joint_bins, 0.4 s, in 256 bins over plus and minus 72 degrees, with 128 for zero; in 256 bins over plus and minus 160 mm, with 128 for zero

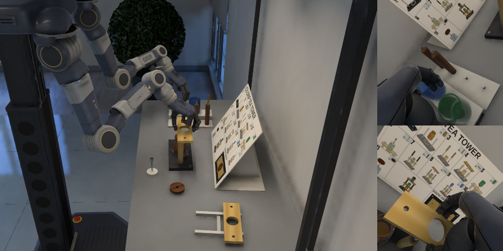R joints 14 22 -62 97 -10 -84 51, 462 -16 190, 0 -1 -100, 100 -4 0, 52, tips 15 13 124, 24 80 125, 6 80 125, -10 43 56, -22 42 51. L joints 24 23 30 72 25 -87 -83, 447 411 112, 0 0 -100, -86 51 0, 68, tips 15 -5 124, 24 -88 125, 6 -88 125, -10 -40 66, -21 -39 59. Torso joints 673. Base. Camera 384 -1287 939, 6 86 -50, 100 -6 2

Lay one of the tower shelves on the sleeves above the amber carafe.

100 139 131 112 129 126 149 99 128 128 128 128 128 128 128 128 128 128 128 128 128 128 128 128 128 128 128 128 128 128 181 128 128 128 128 128 128 128 128 128 128 128 128 128 128 128 128 128 128 128
